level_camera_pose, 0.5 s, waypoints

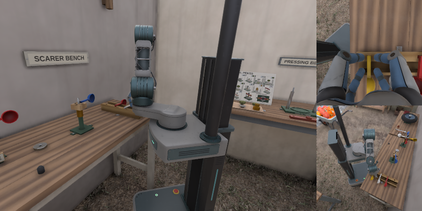R -136 359 1018, -13 95 -27, -34 22 92, 44, tips 0 -31 158, 31 0 157, 0 32 158, -31 0 157. Base. Camera 444, 1 33 94, 100 -4 0
R466590504487595473466522592044t500500500i500500500m500500500r500500500 B500500500

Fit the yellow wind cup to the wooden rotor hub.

R466594504486595472466522592043m500501500
